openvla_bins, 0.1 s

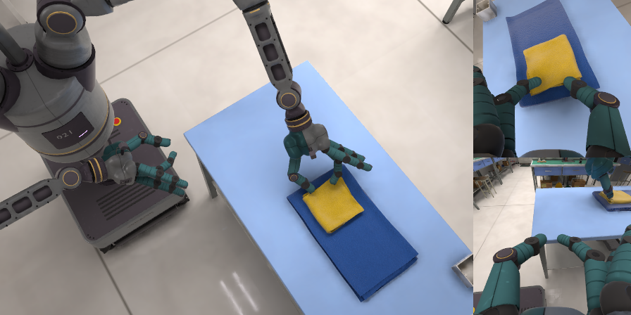R -250 -27 1644, 84 -27 47, 46 81 -36, 25, tips 0 -28 232, 37 164 207, 0 25 234, -37 160 211. L 298 86 1610, 38 82 42, -92 36 12, 54, tips 0 44 231, 37 -161 209, 0 -39 233, -37 -159 212. Camera 2396, -5 -37 -93

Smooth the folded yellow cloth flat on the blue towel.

128 128 128 128 128 128 31 128 128 128 128 128 128 128 128 128 128 128 128 126 130 130 128 129 129 62 128 128 128 128 127 127 128 127 129 128 127 127
